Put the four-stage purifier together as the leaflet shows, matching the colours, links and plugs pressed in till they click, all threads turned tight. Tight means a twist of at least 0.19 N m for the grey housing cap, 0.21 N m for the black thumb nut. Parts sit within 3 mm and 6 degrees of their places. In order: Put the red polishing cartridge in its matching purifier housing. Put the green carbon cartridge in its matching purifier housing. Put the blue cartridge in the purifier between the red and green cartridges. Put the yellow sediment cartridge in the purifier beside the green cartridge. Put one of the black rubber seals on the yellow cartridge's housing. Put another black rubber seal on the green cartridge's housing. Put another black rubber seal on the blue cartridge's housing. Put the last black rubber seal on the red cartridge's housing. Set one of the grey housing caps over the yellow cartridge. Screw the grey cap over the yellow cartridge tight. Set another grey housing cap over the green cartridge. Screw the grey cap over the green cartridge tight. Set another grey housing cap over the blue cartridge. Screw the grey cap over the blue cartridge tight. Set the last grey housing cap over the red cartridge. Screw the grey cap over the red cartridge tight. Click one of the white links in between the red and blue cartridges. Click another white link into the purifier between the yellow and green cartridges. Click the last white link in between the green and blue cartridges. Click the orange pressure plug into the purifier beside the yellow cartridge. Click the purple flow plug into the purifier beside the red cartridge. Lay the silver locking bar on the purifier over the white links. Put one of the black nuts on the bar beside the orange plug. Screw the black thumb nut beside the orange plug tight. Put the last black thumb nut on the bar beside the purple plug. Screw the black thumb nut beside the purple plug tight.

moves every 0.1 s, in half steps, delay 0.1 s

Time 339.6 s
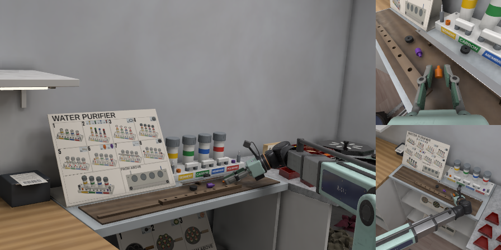C510 R546619640413550501501500600027e599589615

hold
hold
hold
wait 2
R500484500
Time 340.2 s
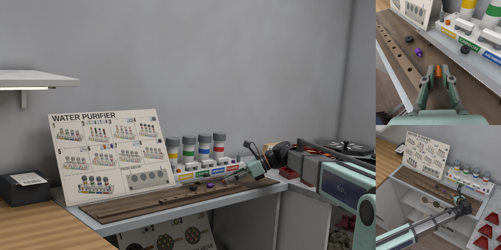C510 R546619640413550501501500600017e599589615

R498468499503498499500
R493446501514492497500
R483428504529482493500
R468402508553464488500
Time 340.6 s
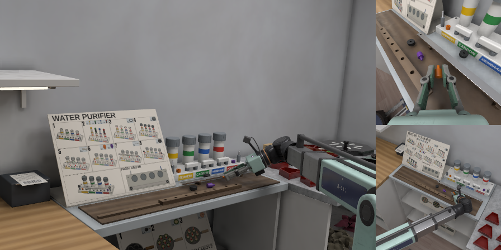C510 R545612641414551501498494600017e598583615

R456380511574448484500
R447370512590436485500
R444378513594428484500
R442408514594424484500
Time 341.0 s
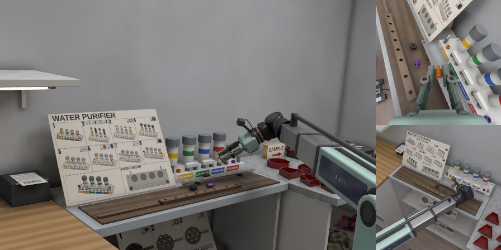C510 R537592642419559499464452580017e589562619

R442440514592420484500
R442470514592418484500
R442488514590416485500
R442498514587414486500
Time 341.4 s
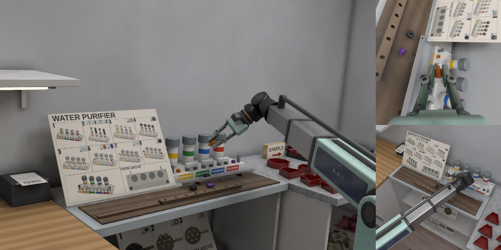C510 R527584645426568497434429523017e577551623

R443502515585410485500
R443502515583408486500
R443504515580406487500
R442518514575404487500
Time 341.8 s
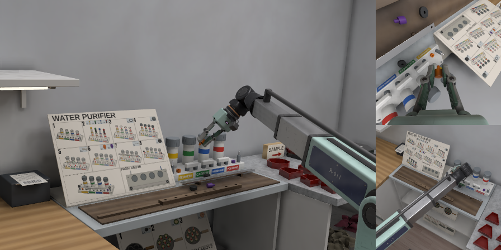C510 R518585647435575495434440454017e564547627

R442536514574402486500
R442564514571398487500
R444586513568398490500
R450594511560404491500
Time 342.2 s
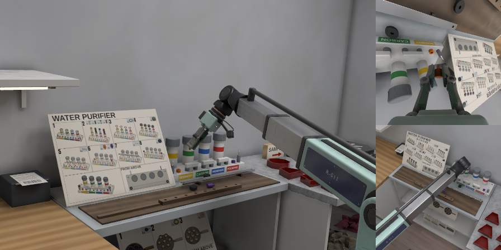C510 R508593649444582492473473408017e551551631

R457588509551416494500
R466566507537436494500
R478544506524456495500
R489524504514476497500
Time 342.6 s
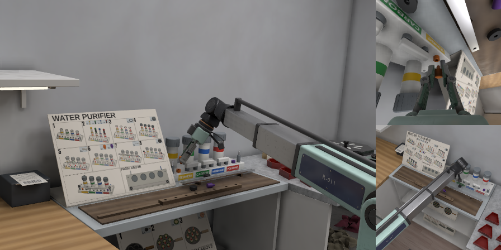C510 R502606651450586491513497401017e542560634

hold
hold
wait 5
R498506499
R498512499
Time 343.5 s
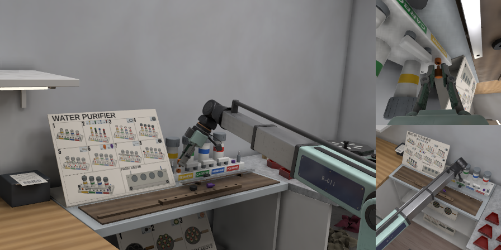C510 R502607651451587491517500401017e541561634

R497516501
R499514502
R500514500
R500514500
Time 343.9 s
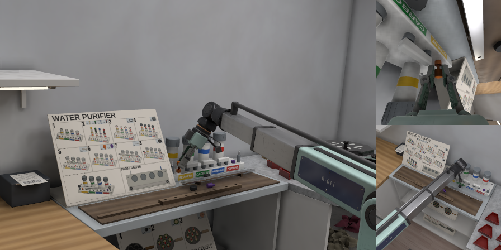C510 R501609651451587491517500401017e541562634

hold
hold
R499504502
R497498501
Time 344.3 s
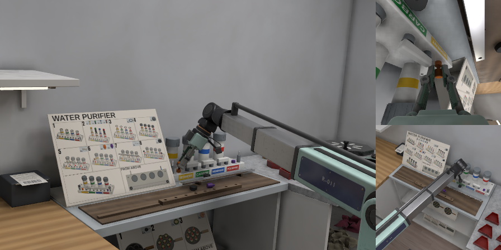C510 R501610651450586492517500401017e541563634

hold
R497500501
R499506502
R499512502
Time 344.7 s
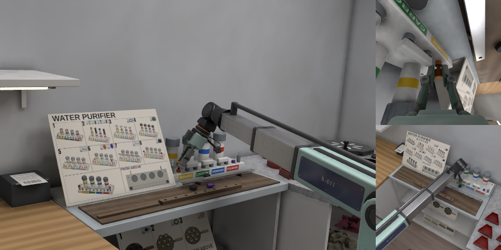C510 R501610651451587491517500401017e540563634

hold
hold
hold
hold
R502508501
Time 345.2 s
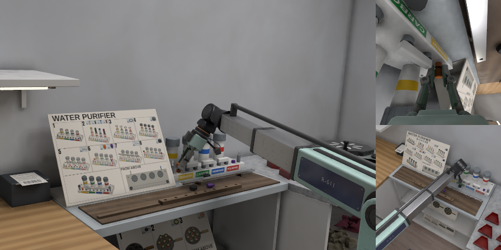C510 R501611651451587491517500402017e540564634

R500512500
R500518500
R500522500
R499528502
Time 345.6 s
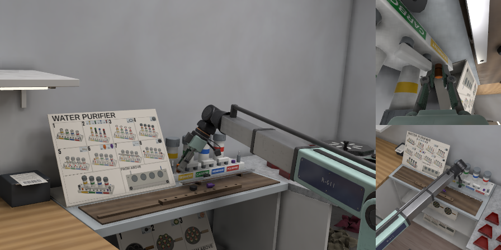C510 R501612651450586492517500401017e541565634

R499534502
hold
R499534502
hold
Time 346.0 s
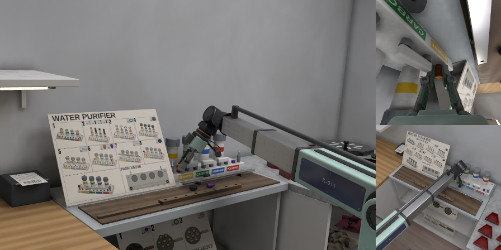C510 R501612651449586492517501402017e541566634

hold
R499518502
R499506502
R499500502
R499496502
